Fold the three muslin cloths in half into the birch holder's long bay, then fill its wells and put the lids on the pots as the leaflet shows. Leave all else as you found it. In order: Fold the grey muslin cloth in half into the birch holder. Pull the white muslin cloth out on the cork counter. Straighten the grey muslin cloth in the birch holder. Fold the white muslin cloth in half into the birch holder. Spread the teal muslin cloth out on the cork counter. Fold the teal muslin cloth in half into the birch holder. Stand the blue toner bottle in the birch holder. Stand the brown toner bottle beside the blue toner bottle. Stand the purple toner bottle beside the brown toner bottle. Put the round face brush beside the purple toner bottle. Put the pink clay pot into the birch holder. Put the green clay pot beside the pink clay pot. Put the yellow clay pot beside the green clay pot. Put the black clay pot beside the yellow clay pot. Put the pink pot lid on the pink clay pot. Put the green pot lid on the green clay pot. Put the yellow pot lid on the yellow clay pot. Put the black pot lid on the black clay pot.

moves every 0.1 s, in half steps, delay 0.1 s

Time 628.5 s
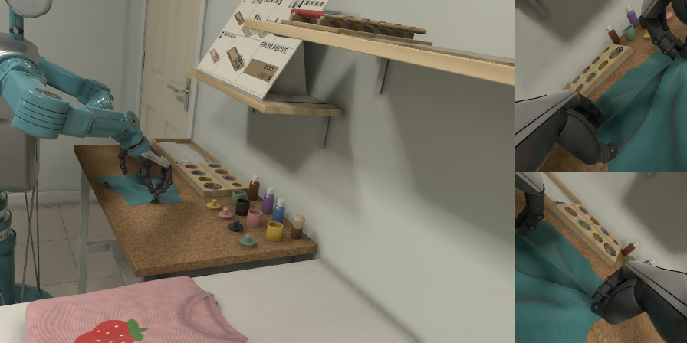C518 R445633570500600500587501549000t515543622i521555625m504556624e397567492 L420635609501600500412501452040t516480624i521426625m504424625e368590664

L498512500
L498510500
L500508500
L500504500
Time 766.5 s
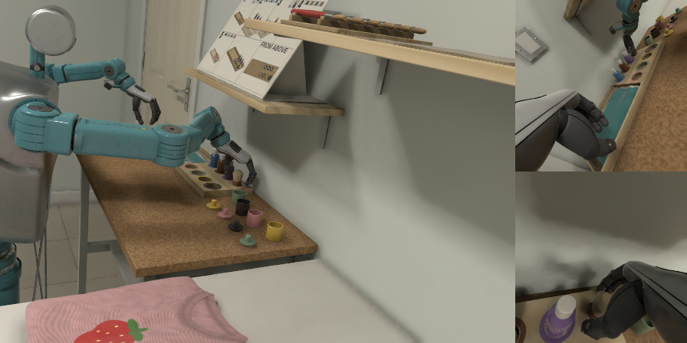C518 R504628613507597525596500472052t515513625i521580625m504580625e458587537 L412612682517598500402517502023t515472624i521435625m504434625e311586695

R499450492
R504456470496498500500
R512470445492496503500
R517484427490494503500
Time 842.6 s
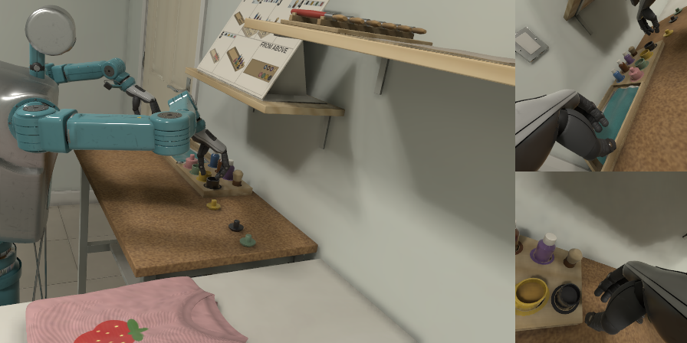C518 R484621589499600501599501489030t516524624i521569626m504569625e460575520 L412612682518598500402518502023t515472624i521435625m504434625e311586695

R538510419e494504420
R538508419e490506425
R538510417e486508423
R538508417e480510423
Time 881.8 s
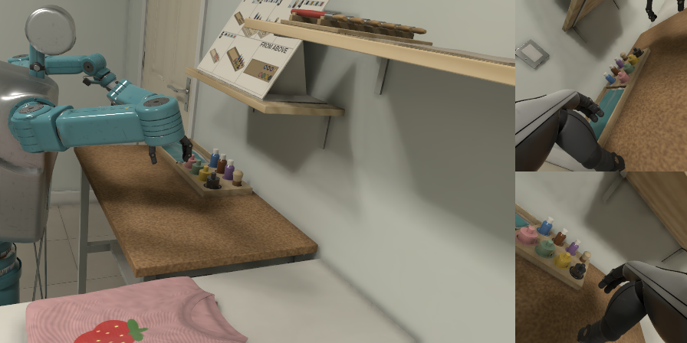C518 R453609576517598505594482528073t515503624i521591626m504591625e457565503 L396609673517598500402517502072t515497625i521410626m504409626e295580690

hold
hold
hold
hold
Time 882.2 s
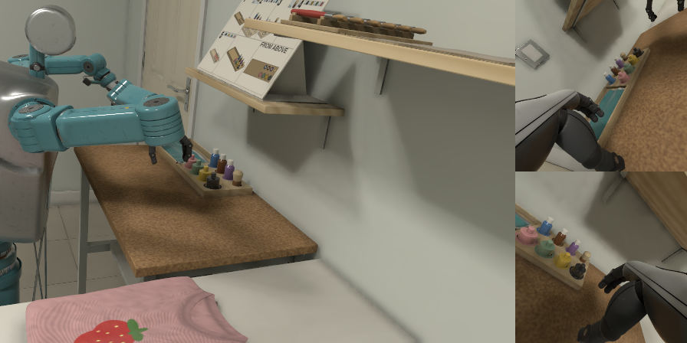C518 R453609576517598505594482528073t515503624i521591626m504591625e457565503 L396609673517598500402517502072t515497625i521410626m504409626e295580690

done
